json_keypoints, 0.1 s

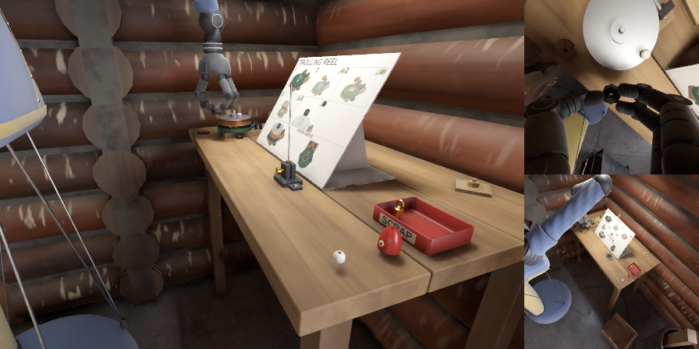R 634 156 942, 0 0 -100, 65 -76 0, 18, tips 0 -23 159, 15 18 160, -15 17 160. Base. Camera 404 -792 1083, 36 86 -36, 92 -38 0
{"arm": {"points": [634.0, 156.6, 1062.2, 621.3, 170.9, 942.2, 646.0, 141.8, 942.2], "thumb": [0.0, -23.2, 158.7], "index": [15.2, 17.7, 160.3], "middle": [-15.2, 17.4, 160.4]}, "base": [0.0, 0.0, 0.000]}

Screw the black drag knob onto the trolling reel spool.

{"arm": {"points": [655.7, 168.5, 1082.2, 646.3, 176.2, 962.3, 664.1, 160.6, 962.2], "thumb": [0.0, -5.0, 147.9], "index": [15.2, 1.9, 152.0], "middle": [-15.2, 2.6, 152.6]}}
